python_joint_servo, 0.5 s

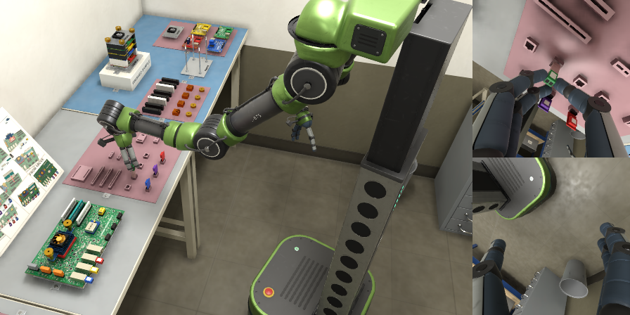R joints 35 19 32 -4 -109 -6, 293 -378 680, -26 18 -95, 83 -46 -31, 126, tips 0 -75 146, 12 74 147, -12 74 147. L joints 12 35 57 25 -83 127, 648 310 916, -28 7 -96, 70 -67 -26, 4, tips 0 12 146, 12 -13 147, -12 -5 146. Torso joints 715. Base. Camera -213 1034 2000, 37 -61 -70, -84 -54 2
right.servo_j([0.615, 0.327, 0.567, -0.066, -1.907, -0.101])
right.gripper.move(0.126)
right.move_thumb(0.000, -0.075, 0.146)
right.move_index(0.012, 0.074, 0.147)
right.move_middle(-0.012, 0.074, 0.147)
left.servo_j([0.206, 0.619, 0.991, 0.431, -1.454, 2.222])
left.gripper.move(0.004)
left.move_thumb(0.000, 0.012, 0.146)
left.move_index(0.012, -0.013, 0.147)
left.move_middle(-0.012, -0.005, 0.146)
torso.move(0.715)
base.move(0.000, 0.000, 0.000)

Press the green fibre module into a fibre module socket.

right.servo_j([0.615, 0.326, 0.570, -0.066, -1.908, -0.101])
left.servo_j([0.214, 0.574, 1.163, 0.420, -1.543, 2.253])
left.gripper.move(0.000)
left.move_thumb(0.000, -0.024, 0.122)
left.move_index(0.012, 0.021, 0.127)
left.move_middle(-0.012, 0.020, 0.130)
